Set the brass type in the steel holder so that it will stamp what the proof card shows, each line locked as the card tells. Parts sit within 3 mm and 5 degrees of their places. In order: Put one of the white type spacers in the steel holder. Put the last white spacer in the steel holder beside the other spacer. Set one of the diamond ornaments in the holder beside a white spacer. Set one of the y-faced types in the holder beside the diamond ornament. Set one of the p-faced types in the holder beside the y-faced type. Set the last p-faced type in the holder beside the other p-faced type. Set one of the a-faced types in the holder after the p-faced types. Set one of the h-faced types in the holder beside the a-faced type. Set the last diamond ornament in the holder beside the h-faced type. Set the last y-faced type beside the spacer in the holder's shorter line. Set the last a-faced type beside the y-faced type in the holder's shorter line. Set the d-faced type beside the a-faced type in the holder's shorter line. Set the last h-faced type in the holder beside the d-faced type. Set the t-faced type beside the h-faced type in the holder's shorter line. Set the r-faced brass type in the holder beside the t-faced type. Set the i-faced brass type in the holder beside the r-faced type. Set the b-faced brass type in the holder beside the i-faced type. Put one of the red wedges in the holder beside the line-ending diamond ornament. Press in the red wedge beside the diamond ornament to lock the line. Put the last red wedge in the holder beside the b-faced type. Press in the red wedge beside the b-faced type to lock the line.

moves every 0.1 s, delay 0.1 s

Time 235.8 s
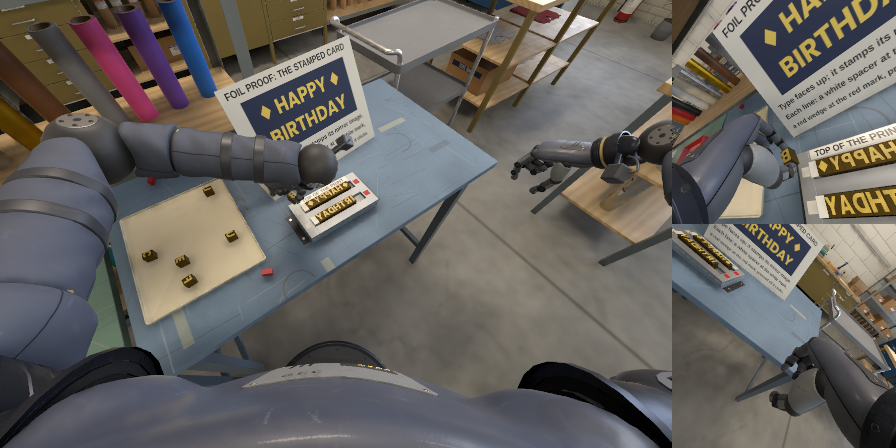C559 R613620354497600504438495578021t515522625i515572626m507543574r490540566l479539559e631581257 L475630351496600503574505433010t515471624i515436625m507455563r490458556l478459551e419564319

L566500515501511499500e556502507
L562503515501510499500e552504502
L554508513500509499500e548504499
L536513509500506499500e533508497
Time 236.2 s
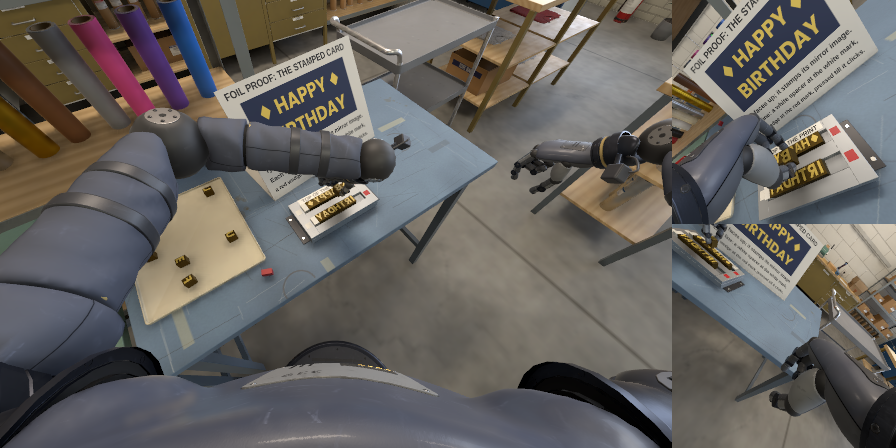C559 R613620354497600504438495578021t515522625i515572626m507543574r490540566l479539559e631581257 L506631359496600504561505421010t515471624i515436625m507455563r490458556l478458551e449566322

L518515505501504499500e516515496
L505514502e504517496
L500511500e501513497
Le500506499
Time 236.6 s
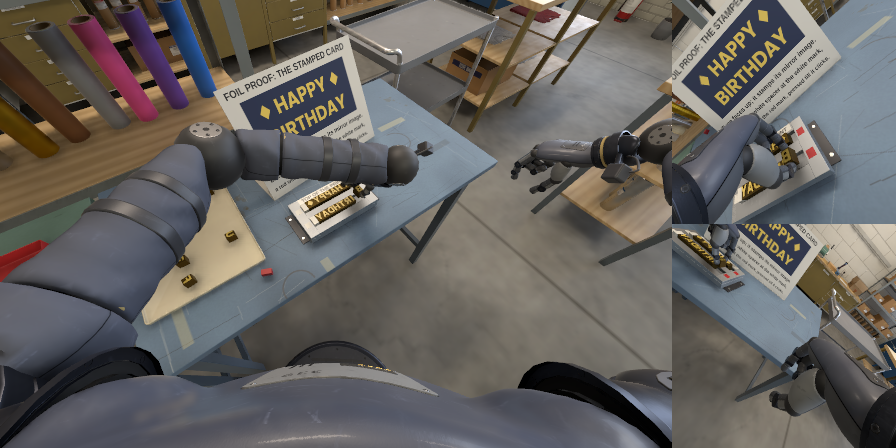C559 R613620354497600504438495578021t515522625i515572626m507543574r490540566l479539559e631581257 L514637361497600504557505418010t515471624i515436625m507455563r490458556l478458551e453572320

hold
hold
hold
L499500500
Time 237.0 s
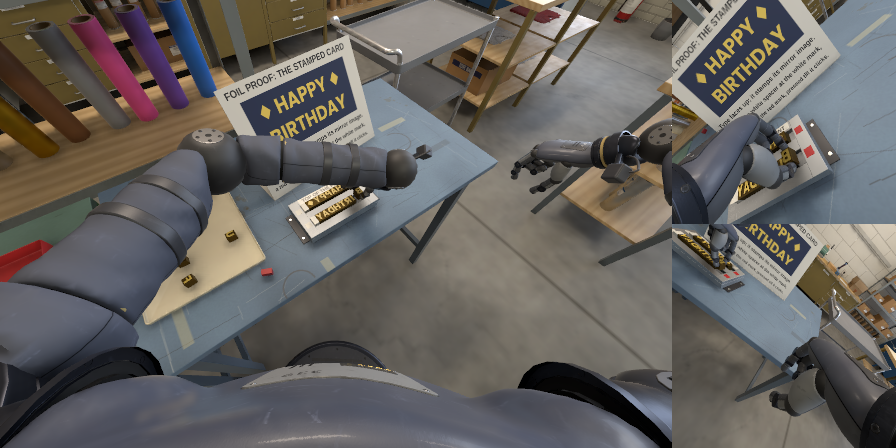C559 R613620354497600504438495578021t515522625i515572626m507543574r490540566l479539559e630581257 L514637361497600505557505418010t515471624i515436625m507455563r490458556l478458551e453572320

hold
hold
hold
L501501499500499500500e501506498
